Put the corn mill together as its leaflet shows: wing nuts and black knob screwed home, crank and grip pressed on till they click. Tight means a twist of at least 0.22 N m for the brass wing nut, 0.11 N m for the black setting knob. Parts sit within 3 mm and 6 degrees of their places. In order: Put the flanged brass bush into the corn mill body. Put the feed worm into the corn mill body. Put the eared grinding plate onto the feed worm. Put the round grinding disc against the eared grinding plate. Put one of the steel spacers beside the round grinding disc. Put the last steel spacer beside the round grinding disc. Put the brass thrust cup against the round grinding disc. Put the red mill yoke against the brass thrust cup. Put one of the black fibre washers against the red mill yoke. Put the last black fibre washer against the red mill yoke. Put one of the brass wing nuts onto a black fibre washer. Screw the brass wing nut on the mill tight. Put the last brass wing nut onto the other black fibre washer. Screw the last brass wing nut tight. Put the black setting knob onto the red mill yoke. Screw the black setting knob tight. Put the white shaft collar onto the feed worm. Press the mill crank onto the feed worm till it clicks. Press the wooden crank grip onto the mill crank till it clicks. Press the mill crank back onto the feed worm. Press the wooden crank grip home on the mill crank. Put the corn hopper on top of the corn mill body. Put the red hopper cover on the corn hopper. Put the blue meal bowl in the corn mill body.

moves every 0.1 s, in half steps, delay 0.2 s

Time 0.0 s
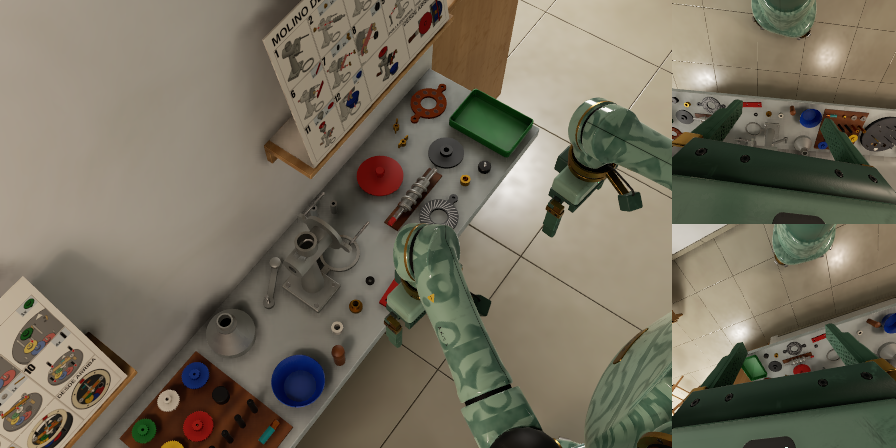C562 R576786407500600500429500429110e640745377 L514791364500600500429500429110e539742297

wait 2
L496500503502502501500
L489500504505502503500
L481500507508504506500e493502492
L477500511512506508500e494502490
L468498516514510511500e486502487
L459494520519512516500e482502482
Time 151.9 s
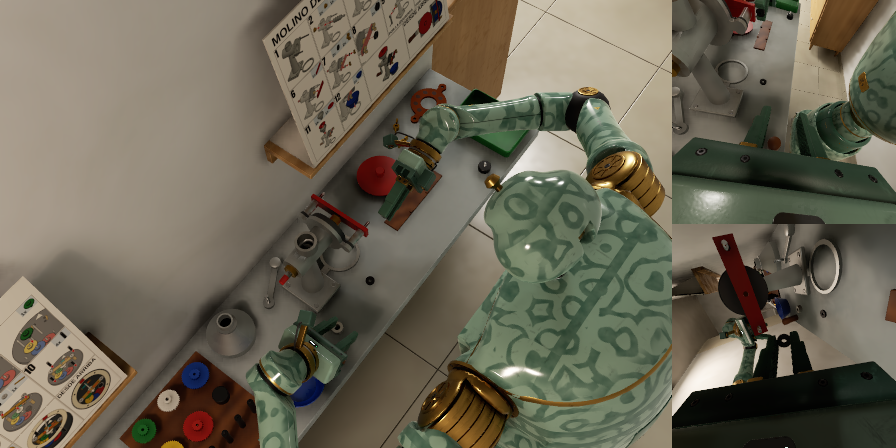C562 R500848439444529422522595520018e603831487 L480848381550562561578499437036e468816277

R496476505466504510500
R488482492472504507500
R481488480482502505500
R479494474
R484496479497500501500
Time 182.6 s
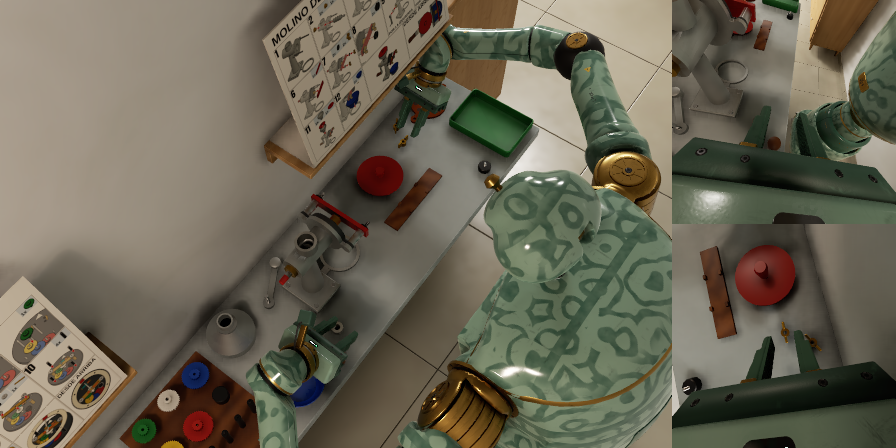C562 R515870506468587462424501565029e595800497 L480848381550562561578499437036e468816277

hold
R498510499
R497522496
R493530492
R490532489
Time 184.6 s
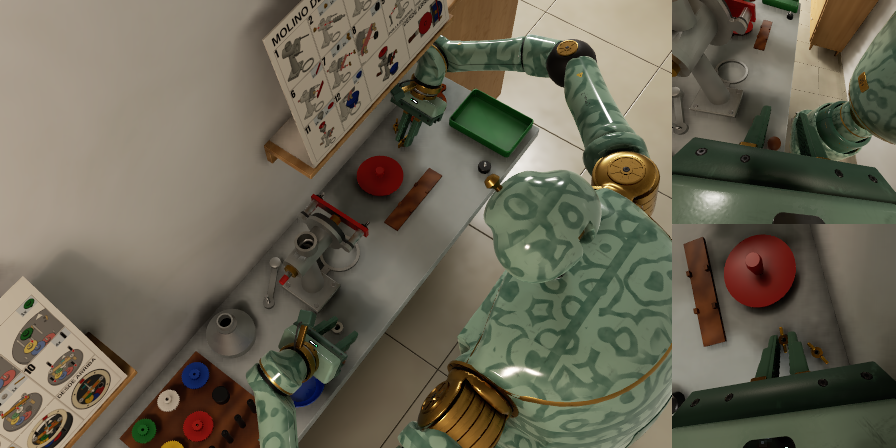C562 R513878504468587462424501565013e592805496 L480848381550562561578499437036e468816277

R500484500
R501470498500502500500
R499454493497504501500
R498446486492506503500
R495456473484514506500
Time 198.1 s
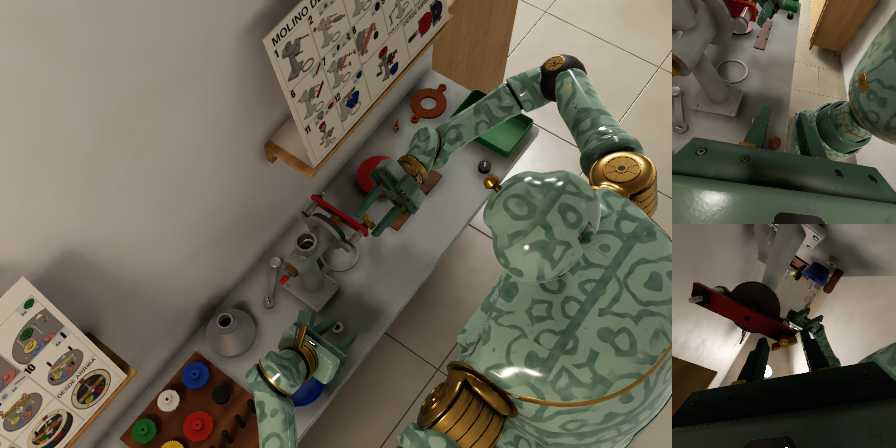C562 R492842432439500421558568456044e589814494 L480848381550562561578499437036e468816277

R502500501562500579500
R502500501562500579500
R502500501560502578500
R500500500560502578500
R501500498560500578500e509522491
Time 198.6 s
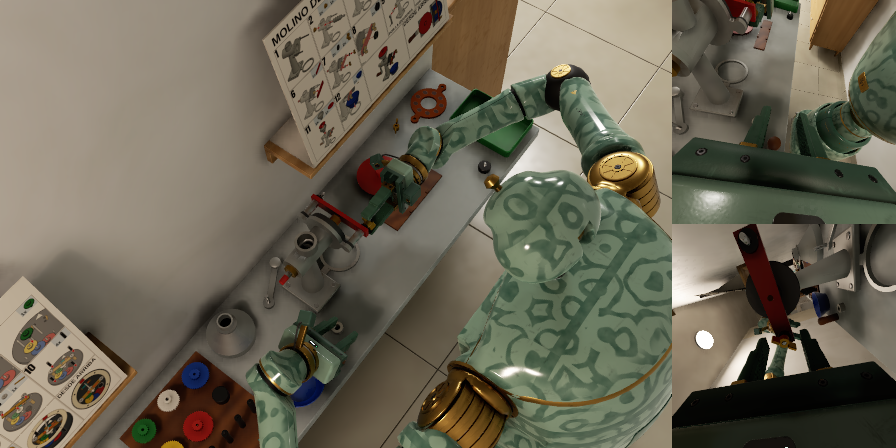C562 R492842432440500420501600499044e592819493 L480848381550562561578499437036e468816277

R501498498561500576500
R500498500561500576500
R502500501560500578500
R502500501560500578500
R501500498560500578500e507522490
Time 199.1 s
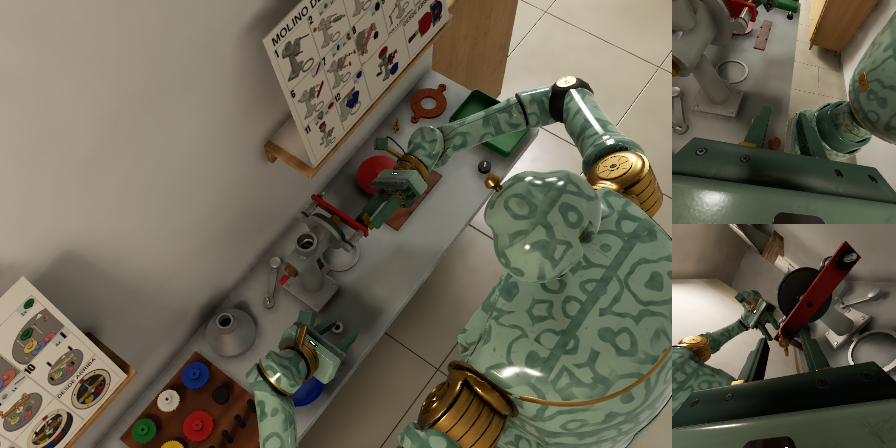C562 R492842432440501420433553551044e595828489 L480848381550562561578499437036e468816277

R501500498560500578500
R500500500560500578500
R502500501557500572460
R503500499536500546460
R501498498509500513469
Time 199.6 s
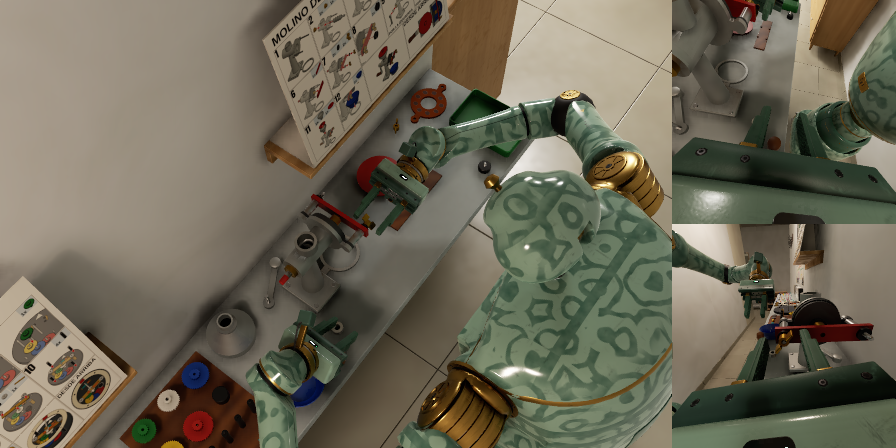C562 R492843432440500420423474558044e597833486 L480848381550562561578499437036e468816277

R501500498478500472500
R501500498452500439500
R501500498441500425500e494472517
R501498498438500421500
R501498498438498421500
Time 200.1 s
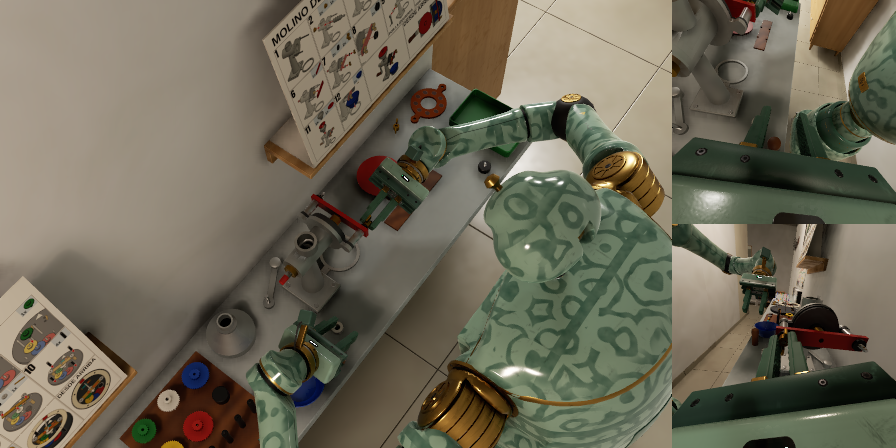C562 R492842432439500420423476559012e597834486 L480848381550562561578499437036e468816277

R501498498438498421500
R499498497440500422500
R499498497440498422500
R499498497440498422500e488468512
R499498497440500422500
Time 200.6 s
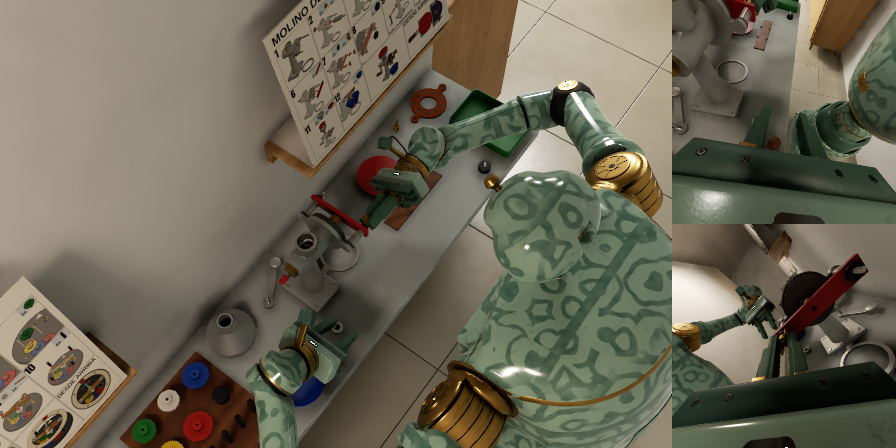C562 R492843432439500421439564547012e595827490 L480848382550562561578499437036e468816277

R499498497440500422500
R499498497439498424500
R499498497439498424500e484470510
R499498497440498422500
R499498497438498421500
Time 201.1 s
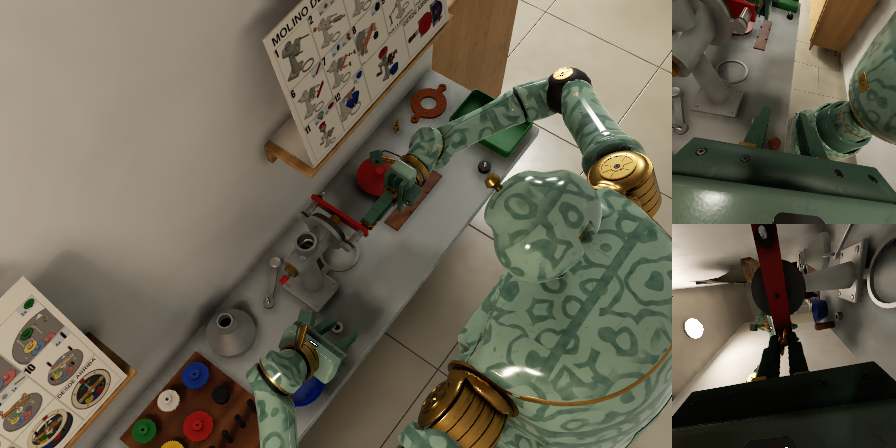C562 R492843432439500421504600497012e593820492 L480848381550562561578499437036e468816277

R497498496442498428500
R497498496466498455500
R499498497488500483500
hold
hold
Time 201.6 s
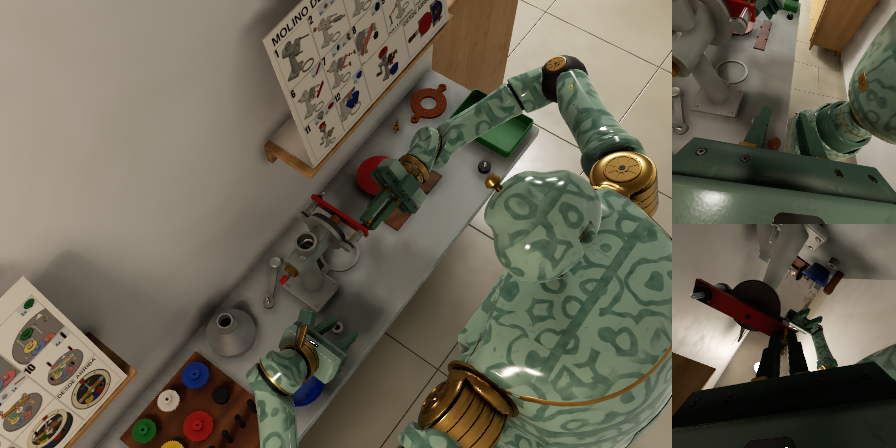C562 R492843432439500420560566454012e589813494 L480848381550562561578499437036e468816277

R499498497500500500532
R499498497504500506500
R499498497527500535500
R500500500554500568500
R502500501567502583500e512524494
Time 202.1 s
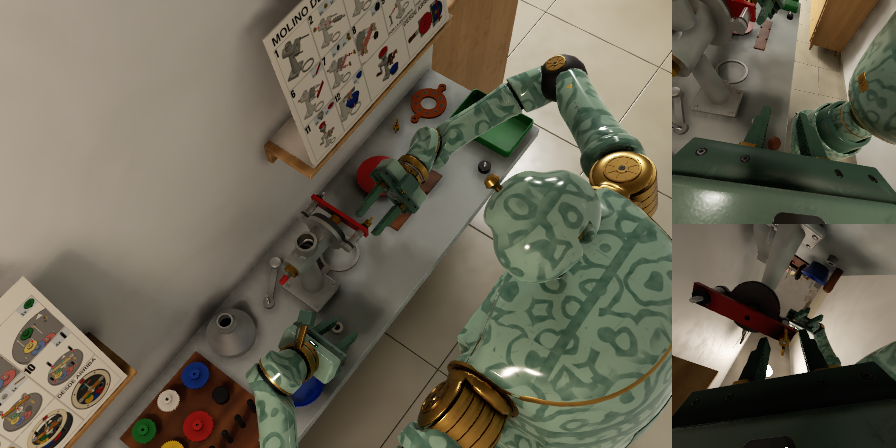C562 R492842432439500420557569456044e590814494 L480848381550562561578499437036e468816277

R502500501567502586500
R500500500567500586500
R502500501562500579460
R502498501540500550460
R503498499511500514490
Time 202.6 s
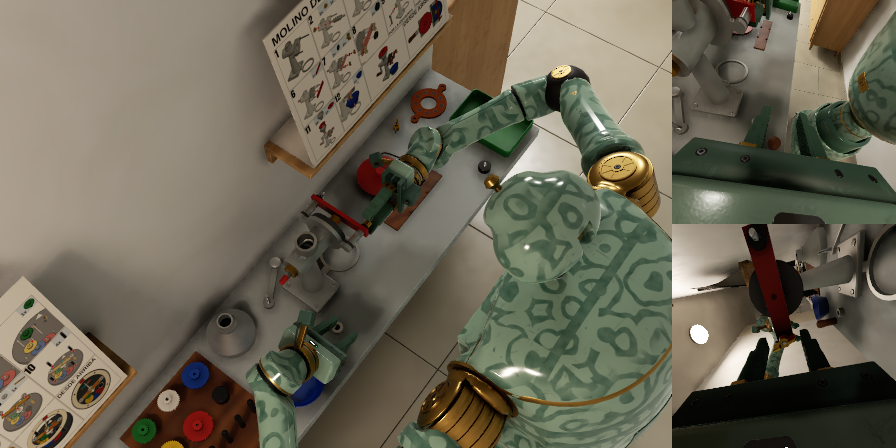C562 R492843432440500420494600504044e592820492 L480848381550562561578499437036e468816277

R501498498475500470490
R501498498446500432490
R501498498433500417500e484466510
R501498498431500413500
R501498498433498414500
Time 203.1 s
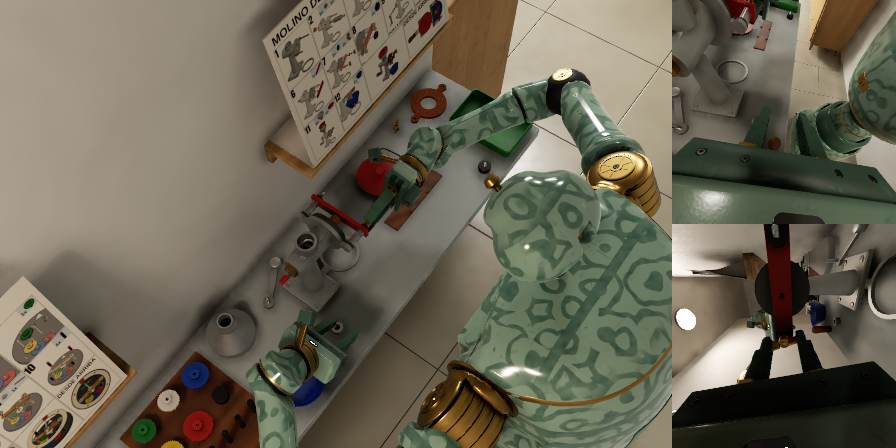C562 R492843432440500420496600503032e592820492 L480848382550562561578499437036e468816277

R501496498438498421511
R501496498460500450500
R501498498489500486500
R502500501525500532500
R502500501554500568500
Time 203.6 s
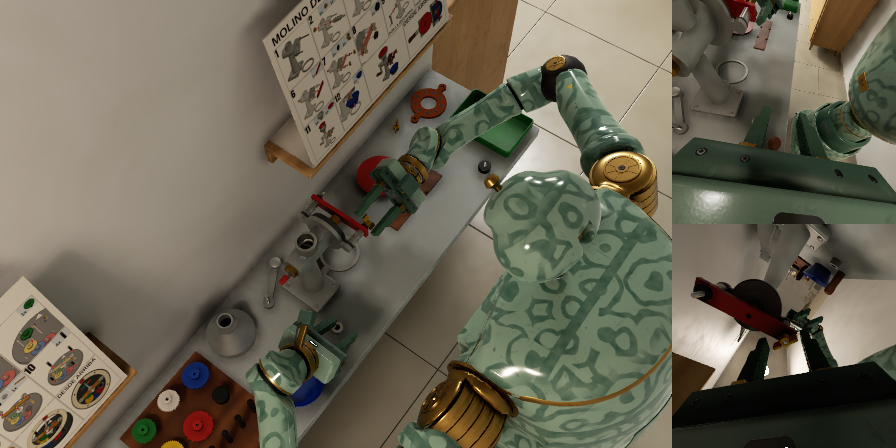C562 R492842432439500421560565454043e589813494 L480848381550562561578499437036e468816277

R502500501568500584500
R500500500571500587500e511526492
R500500500568500588500
R501500498568500588500
R503500499568502588500
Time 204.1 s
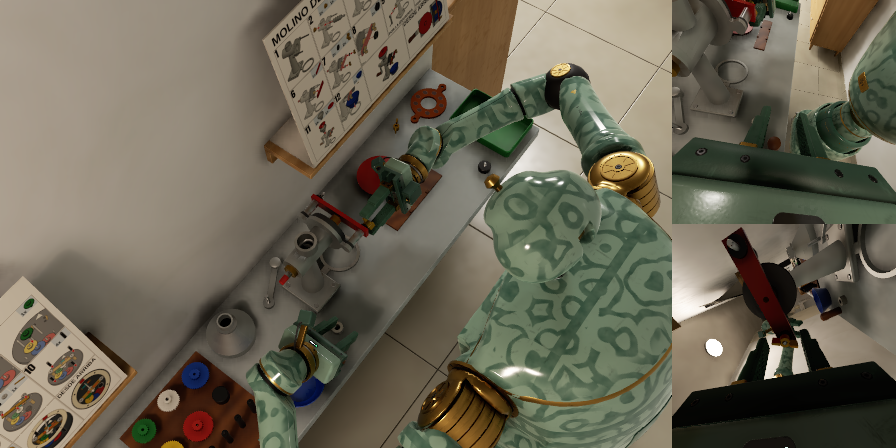C562 R492842432440500420502600499044e592820492 L480848381550562561578499437036e468816277

R502500501567502588500e511526490
R502500501567500586500
R500498500569500587500
R501498498567500586500
R501500498568500588500
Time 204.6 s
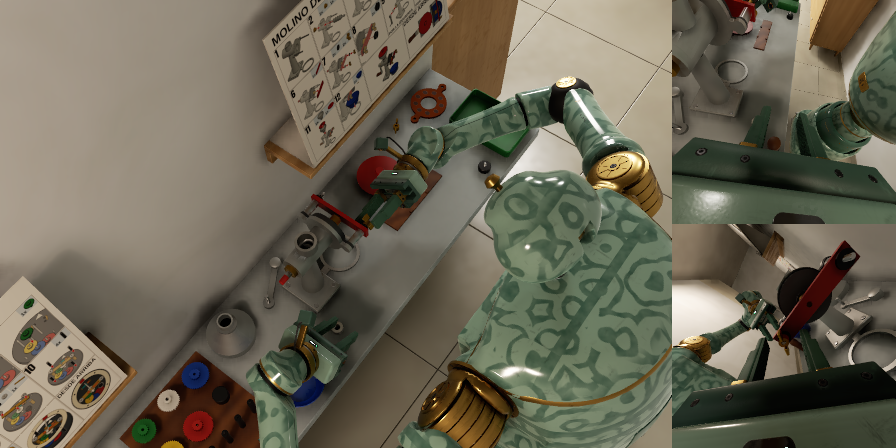C562 R492843432440500420432553551044e595828489 L480848381550562561578499437036e468816277

R500500500567500586500
R500500500563502581460e506522487
R502500501539500552460
R502500501511500514464
R501498498474500467500
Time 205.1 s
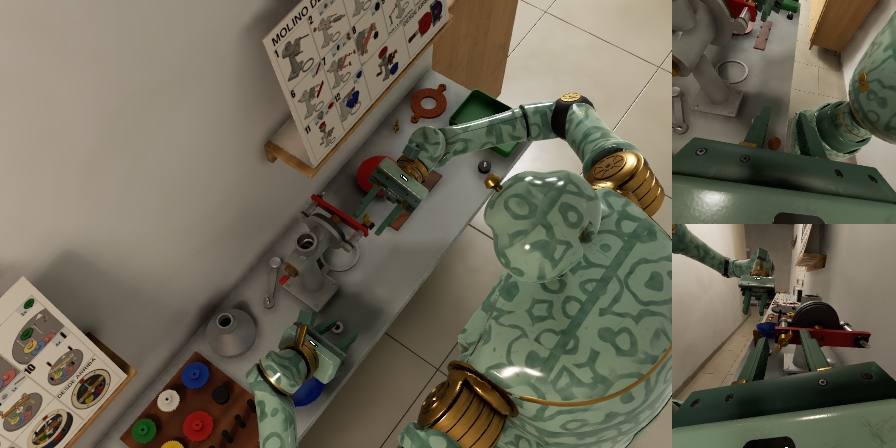C562 R492842432439500421426464557036e597834486 L480848381550562561578499437036e468816277

R501498498444500431500
R501496498433500414500
R501496498433500414500
R501496498431498413500e490468517
R498496499433498414500
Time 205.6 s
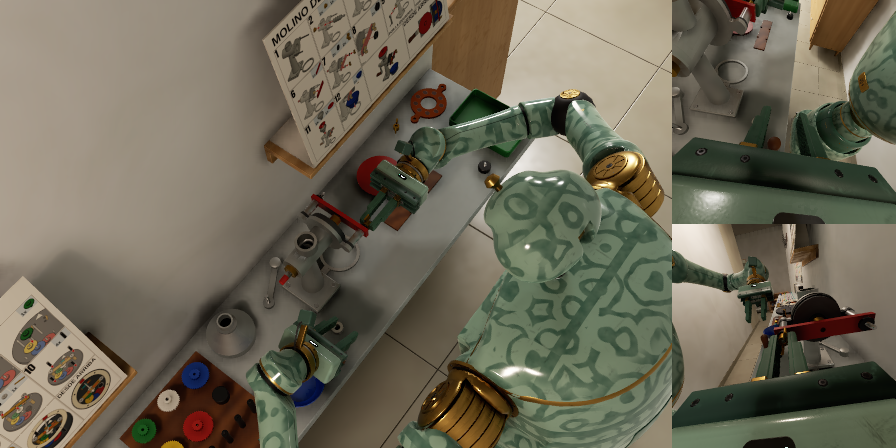C562 R492843432439500421422517560012e596830488 L480848382550562561578499437036e468816277

R498496499431500413500
R498496499431500413500
R498496499431500413500
R498496499433500414500e486466511
R496498498433500414500
